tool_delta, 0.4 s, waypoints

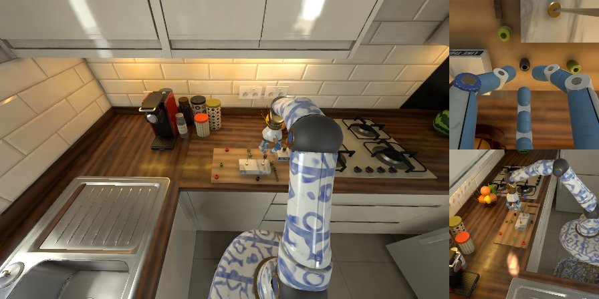R 222 560 536, 0 100 0, -86 0 52, 24, tips 0 -20 147, 17 10 146, -18 10 147. Base. Camera 1546, 0 72 69, 100 0 0

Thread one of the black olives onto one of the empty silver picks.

R498502541t500500499i500500500m500500500 B500500500
